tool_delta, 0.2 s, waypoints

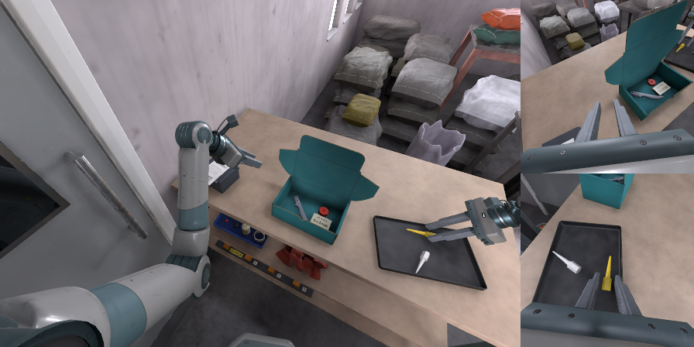R 577 706 359, -52 84 16, 30 0 95, 35. L -20 550 544, 56 73 39, 57 0 -82, 30. Base. Camera 739, 0 75 66, 100 0 0

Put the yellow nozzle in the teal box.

R494500509500500500492 L500500500500500499500 B500500500
